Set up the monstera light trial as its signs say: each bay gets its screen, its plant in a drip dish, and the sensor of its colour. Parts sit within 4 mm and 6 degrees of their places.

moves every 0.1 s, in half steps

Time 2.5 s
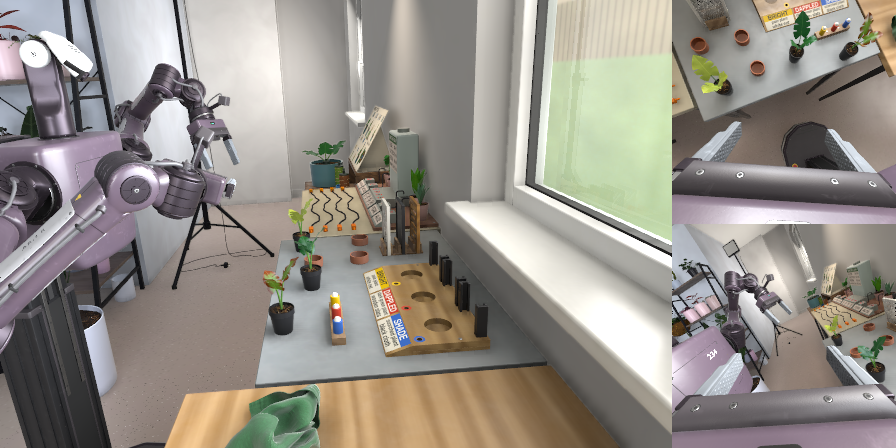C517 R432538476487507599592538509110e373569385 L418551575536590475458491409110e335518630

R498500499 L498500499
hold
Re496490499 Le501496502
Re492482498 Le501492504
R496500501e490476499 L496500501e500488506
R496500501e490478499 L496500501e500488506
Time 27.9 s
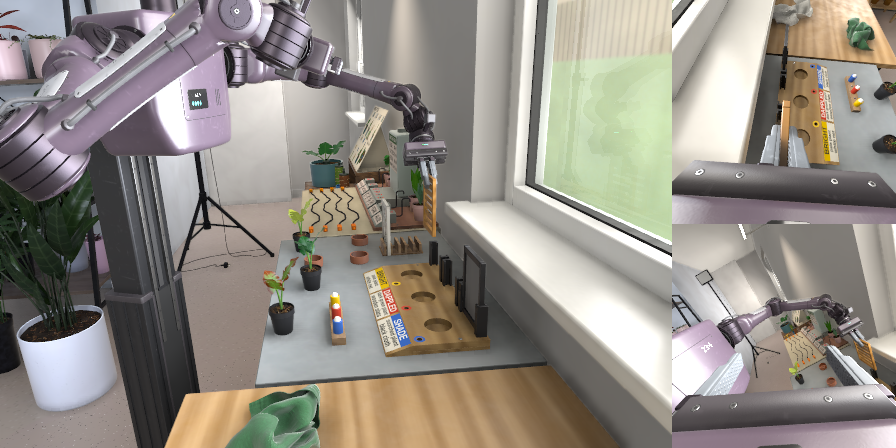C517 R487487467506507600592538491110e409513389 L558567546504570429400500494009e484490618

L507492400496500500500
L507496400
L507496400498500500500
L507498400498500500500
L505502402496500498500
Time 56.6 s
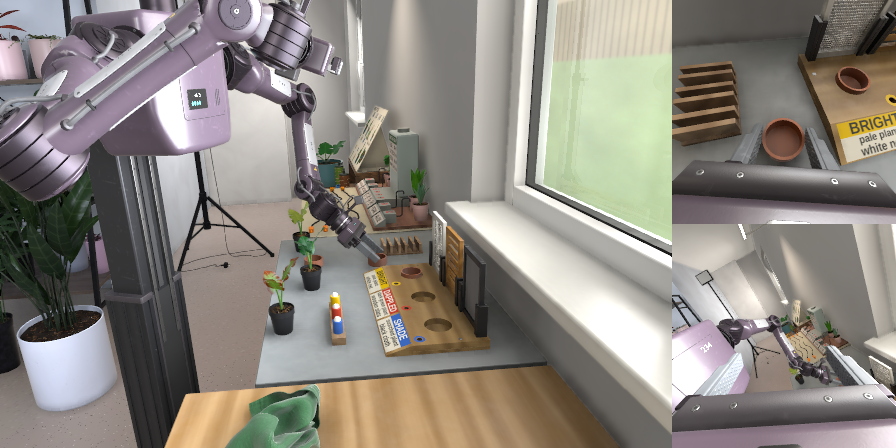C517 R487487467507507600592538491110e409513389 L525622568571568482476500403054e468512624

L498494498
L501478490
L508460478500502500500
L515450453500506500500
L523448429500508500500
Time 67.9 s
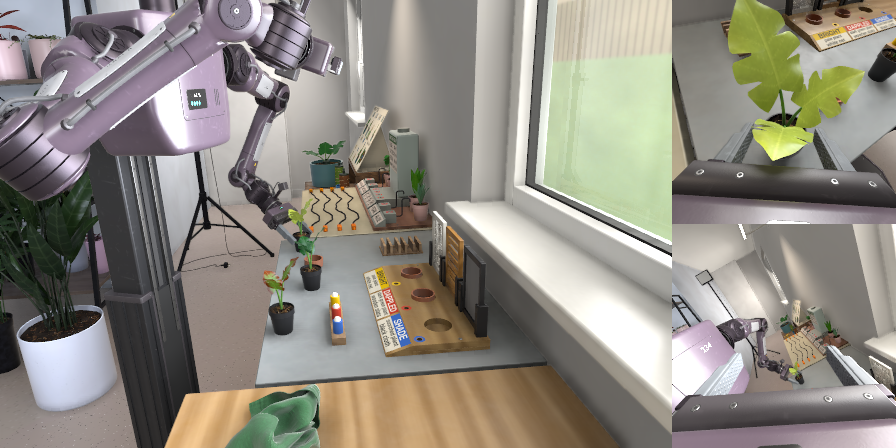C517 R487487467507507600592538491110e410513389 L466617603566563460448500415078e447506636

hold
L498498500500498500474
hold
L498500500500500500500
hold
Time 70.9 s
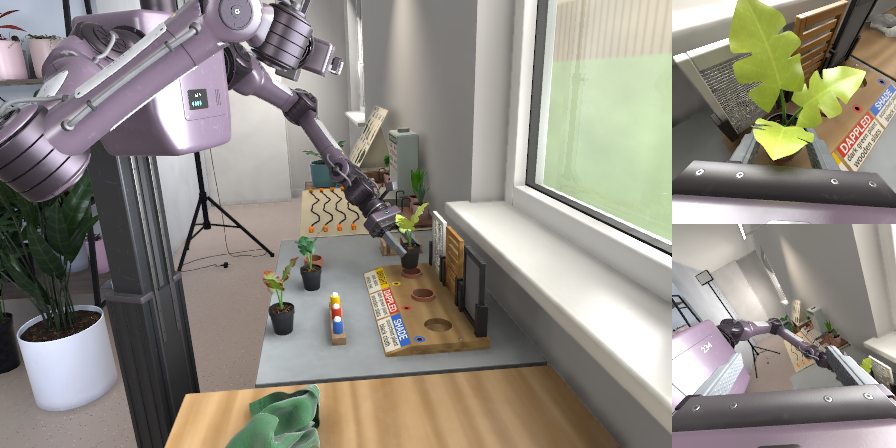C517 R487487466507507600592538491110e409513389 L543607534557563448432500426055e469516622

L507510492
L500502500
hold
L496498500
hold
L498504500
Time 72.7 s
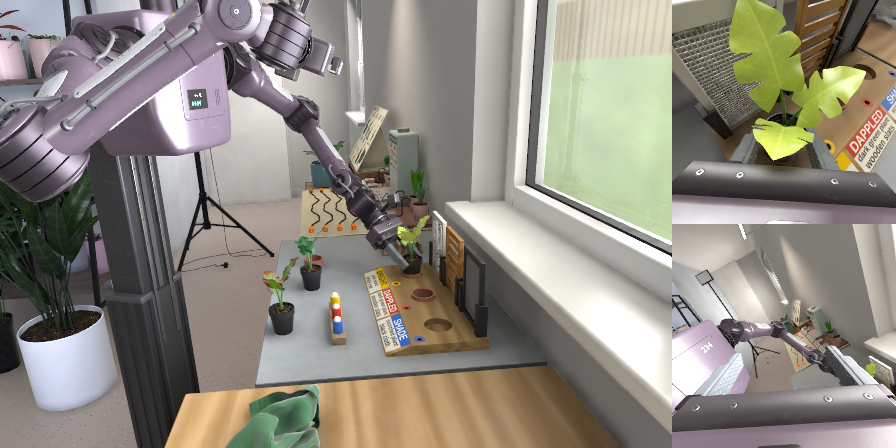C517 R487487466507507600592538491110e409513389 L544615533557563448433500426055e470522618

hold
hold
hold
hold
L498498500500500500522
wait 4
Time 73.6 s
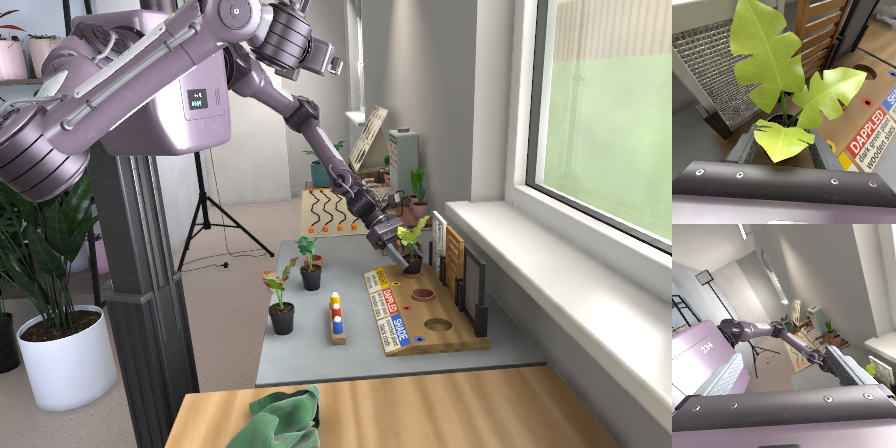C517 R487487466507507600592538491110e409513389 L544614533557563448433500426068e470522618

hold
hold
hold
L487496509
L468492522
L445492536500496500500
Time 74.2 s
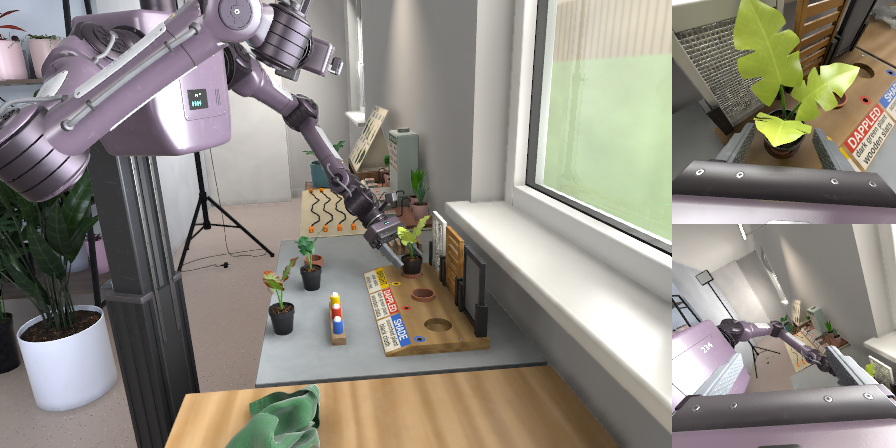C517 R487487466507507600592538491110e409513389 L541614535557563448433500426077e468520620

L423496547502492502500
L410498552502490502500
L406500552502490502500
L406502550502488504500
L406502550502488504500
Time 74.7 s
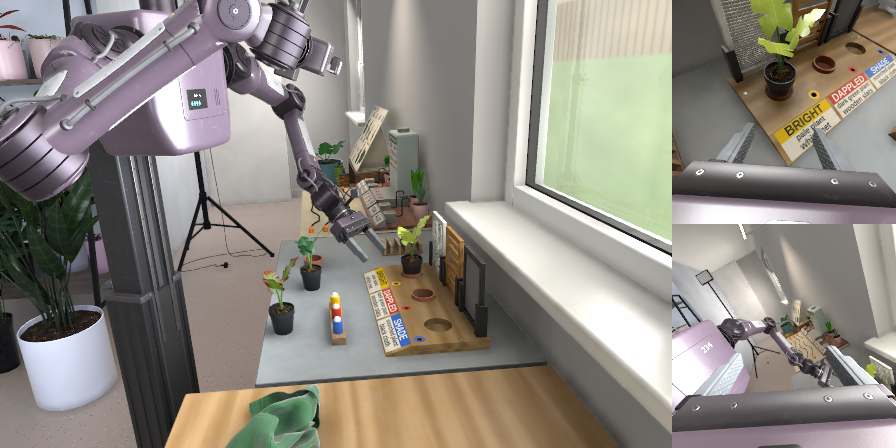C517 R487487467507507600592538491110e409513389 L520613548560566454439500421077e459512630

L406502548504488504500
L404502549504486504500
L406500550502486502500
L404502549502488502500
L406504548502490504500
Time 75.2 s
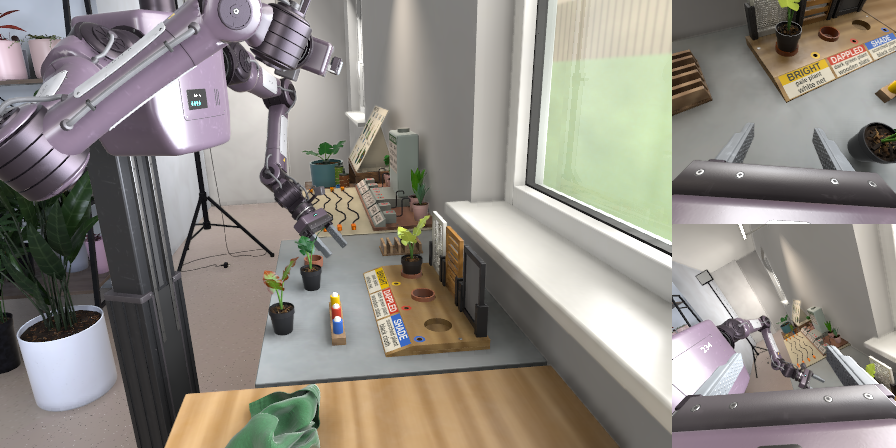C517 R487487467507507600592538491110e409513389 L492614563562569464450499413077e452506634

L409504546502490504500
L421502539502492502500
L440502528502494500500
L463502517
L483500507
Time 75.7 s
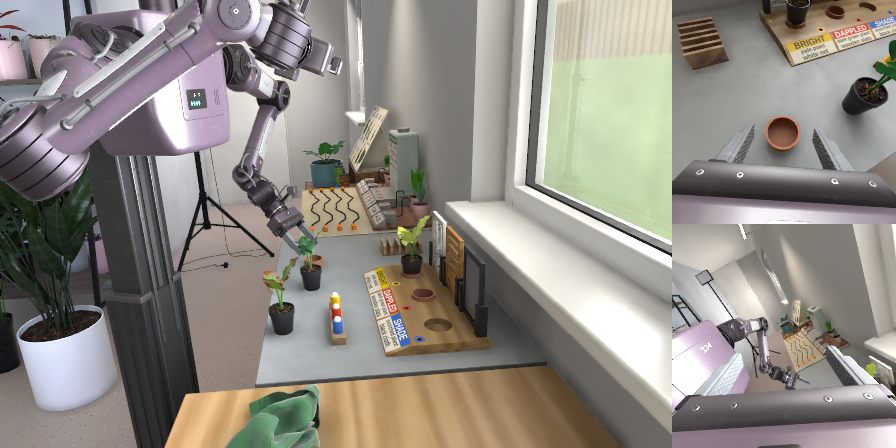C517 R487487467507507600592538491110e410513389 L473615572563571469456500410077e448507635

hold
hold
hold
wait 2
L498500500
hold
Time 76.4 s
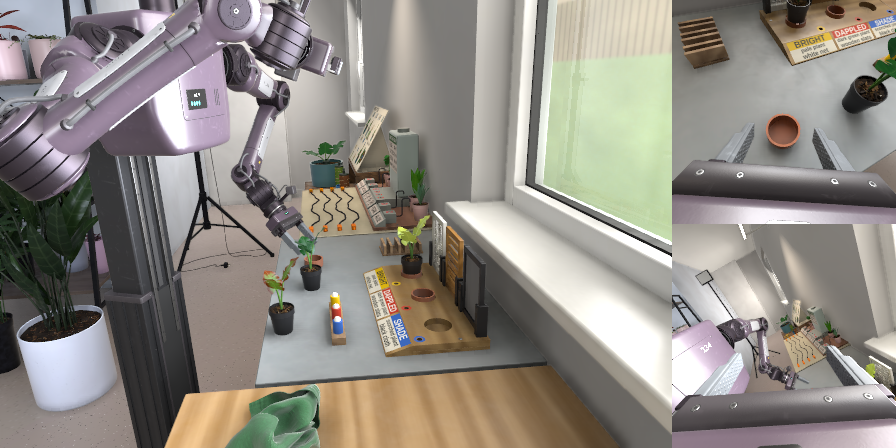C517 R487487467507507600592538491110e410513389 L473615572563571469456500410077e448507635

L498500500
hold
hold
L508518495e509514493
L521534491
L523534490
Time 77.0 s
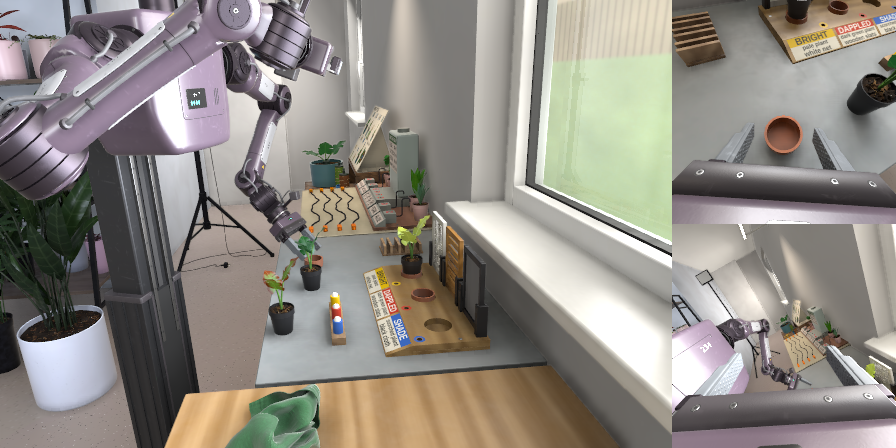C517 R487487467507507600592538491110e409513389 L476619571563571469456500410077e449510634

L515526493
L506514494
L500504498
hold
hold
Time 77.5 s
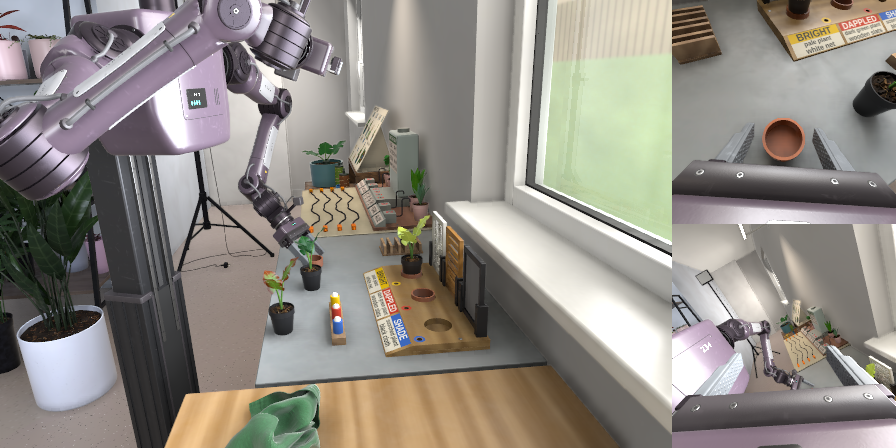C517 R487487467507507600592538491110e409513389 L478622570563571469456500410077e449513633

L498498500500500500474
hold
hold
hold
hold
hold
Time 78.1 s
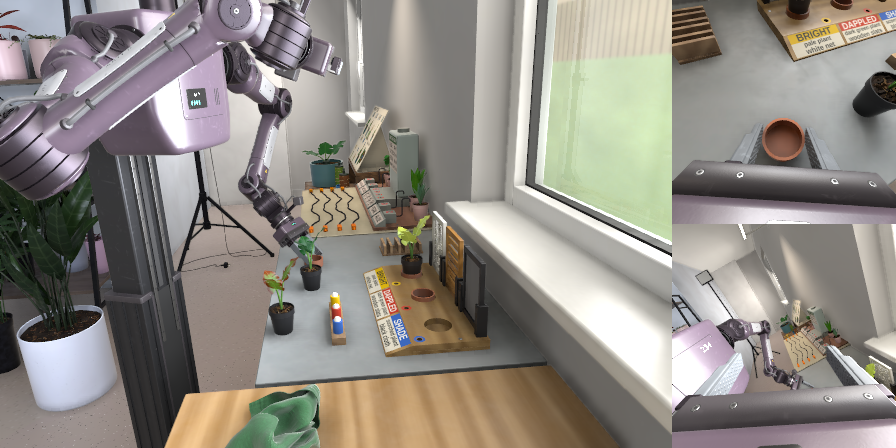C517 R487487467507507600592538491110e409513389 L478622570563571469456500410054e449513633

L498496500
L498476500
L502452496
L513432485
L526418472
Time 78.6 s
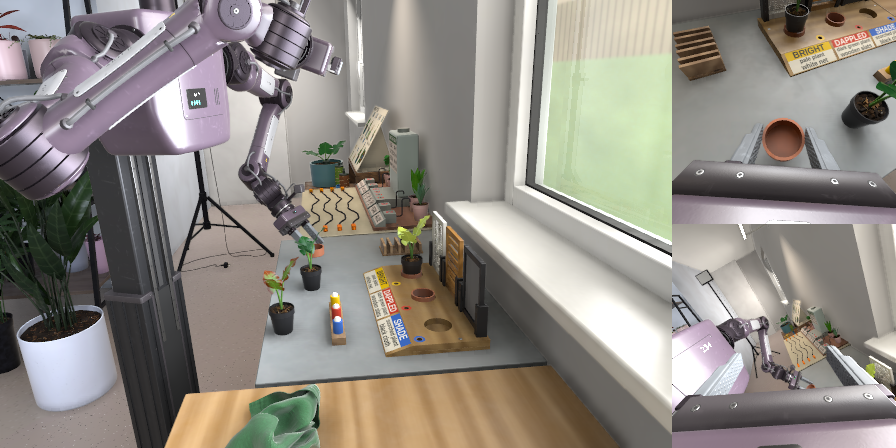C517 R487487467507507600592538491110e409513389 L480611568563571469456500410054e450506635

L539422457
L550432445500502500500
L559444436500506500500
L561454430500510500500
L563464428498512500500
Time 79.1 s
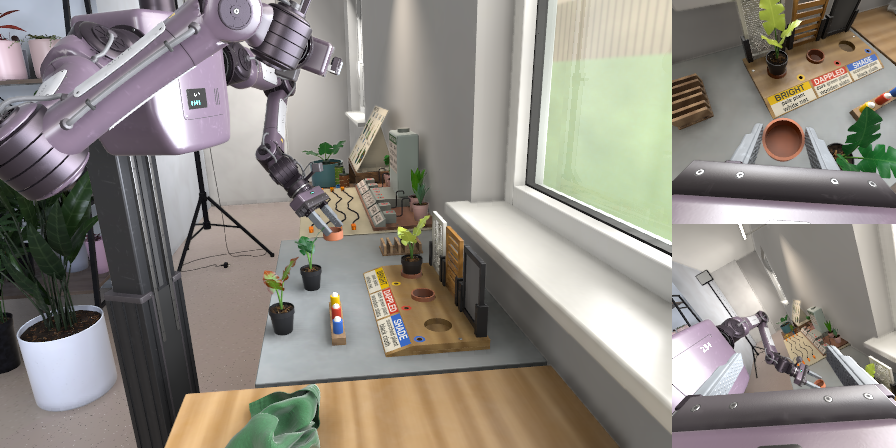C517 R487487466507507600592538491110e409513389 L496595551561571466451500413054e453498636

L563472426498512500500
L563480424500512500500
L564484422500514500500
L560490418500514500500
L558496416500514500500
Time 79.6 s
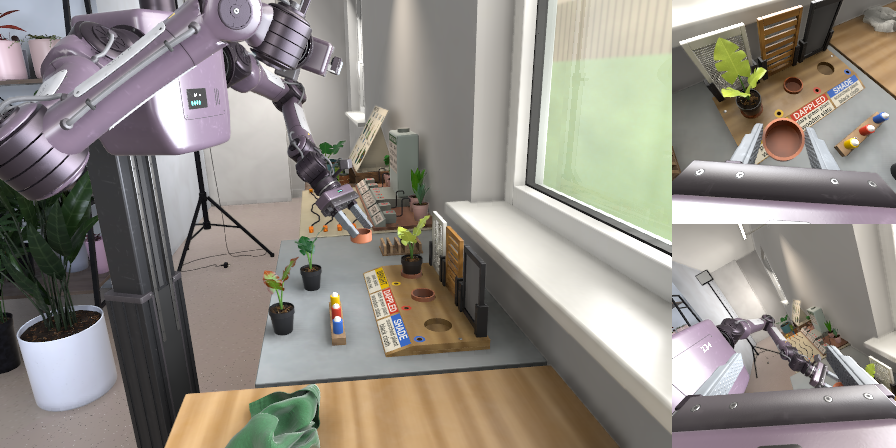C517 R487487467507507600592538491110e409513389 L514591529557571459441500419054e460508630

L554502416500514500500e550554449
L552510415500514500500
L550516415500514500500
L546520413500512500500
L544526413500512500500
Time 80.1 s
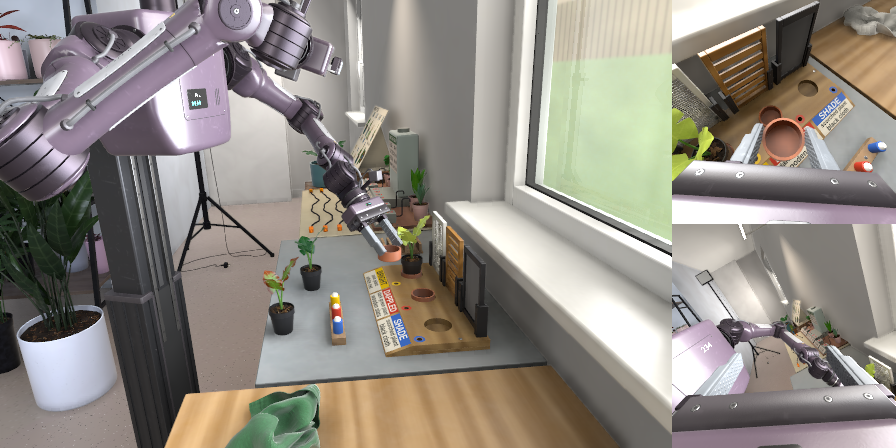C517 R487487466507507600592538491110e409513389 L527594507552571452432500427054e473523614

L542530415500510500500
L540532417500506500500
L540536417
L540538417
L540538419
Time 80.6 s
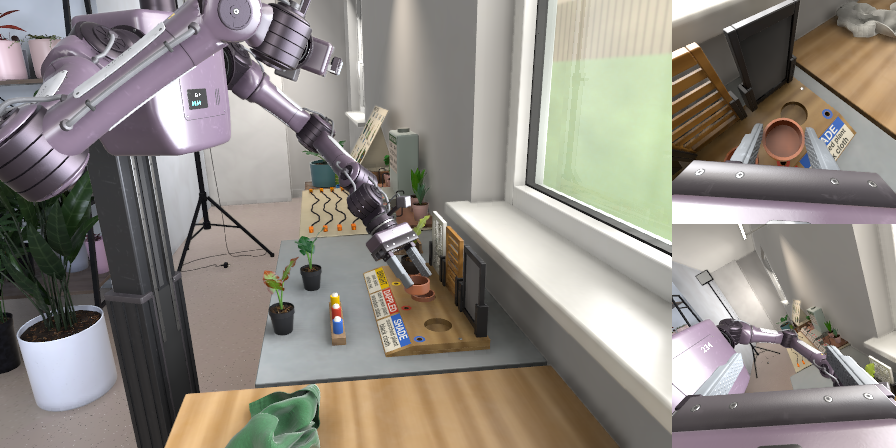C517 R487487466507507600592538491110e409513389 L541606481549572450428500430054e482533590

L537540424
L535538432
L523536454
L512528477
L504516494
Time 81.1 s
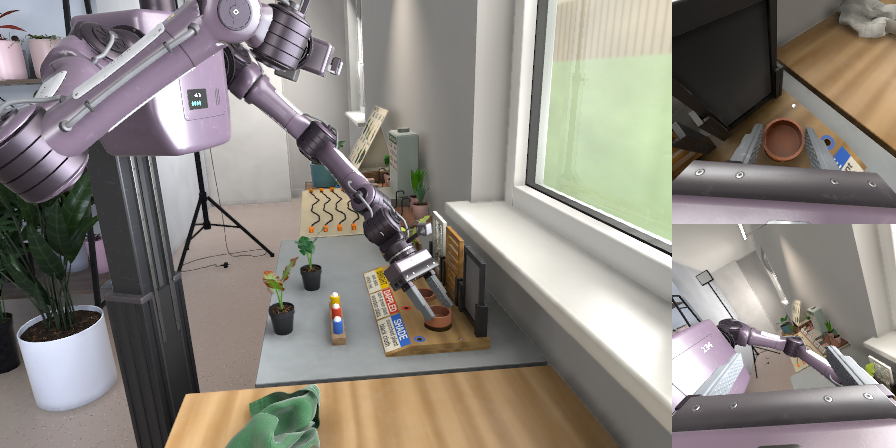C517 R487487466507507600592538491110e409513389 L548615466549572450428500430054e484537568

hold
hold
hold
hold
hold
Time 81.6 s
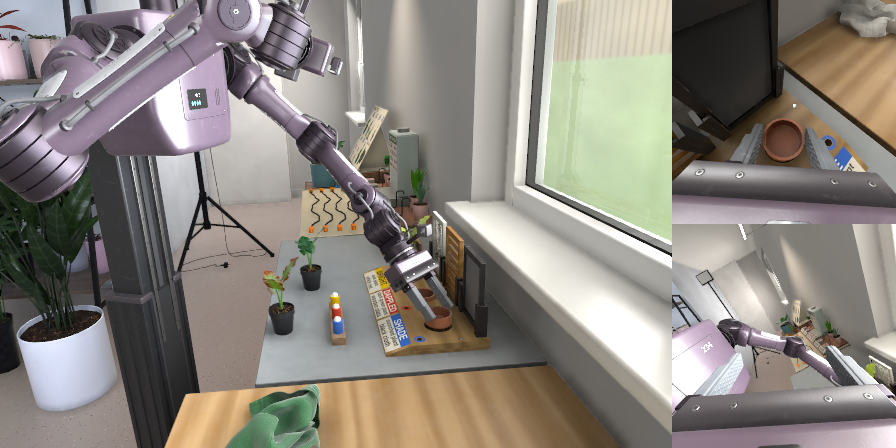C517 R487487466507507600592538491110e409513389 L548616467549572450429500430054e484537567

L498498504
hold
hold
hold
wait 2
L498502502
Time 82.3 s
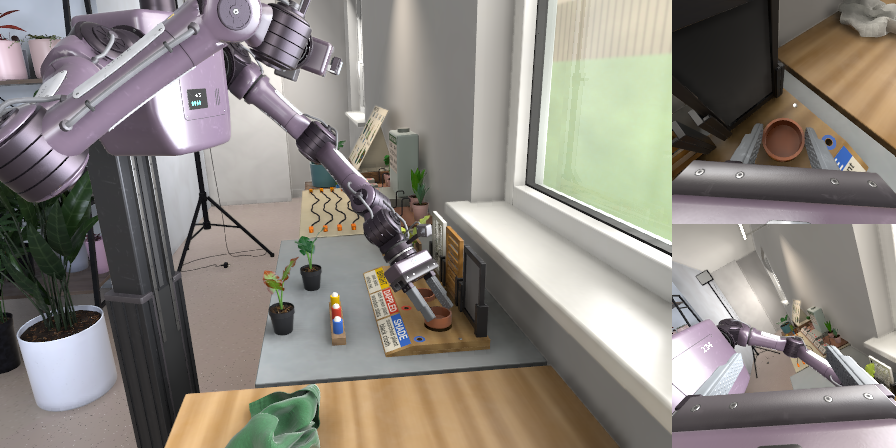C517 R487487466507507600592538491110e409513389 L548616467549572450429500430054e484537567

L498508502
L498510504
L498510504
L498514504
L498516502
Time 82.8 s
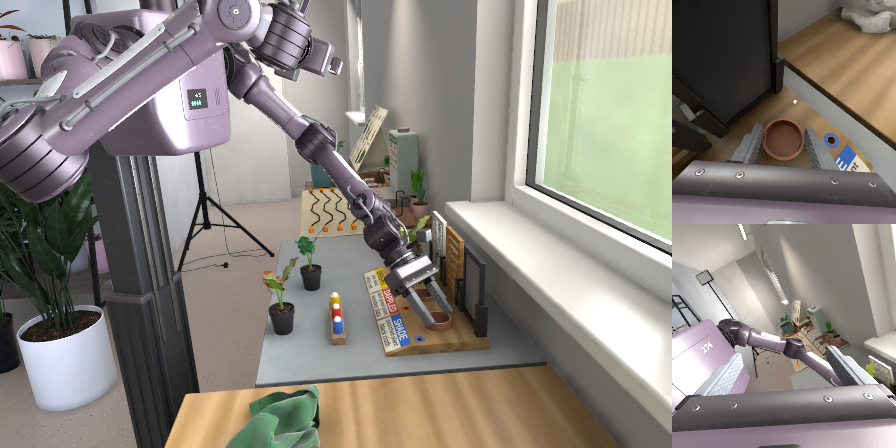C517 R487487466507507600592538491110e409513389 L548619467549572450428500430054e483538566

hold
L498500502
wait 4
L500498504
hold
hold
hold
R498498504500500500468 L500500502500500500522
hold
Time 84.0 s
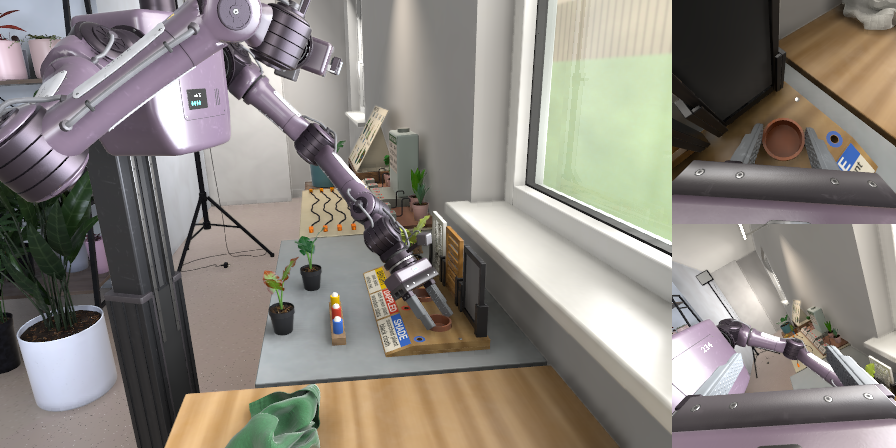C517 R487487466507507600592538491110e409513389 L548620467549572450429500430054e483538565

hold
hold
L498498502
hold
hold
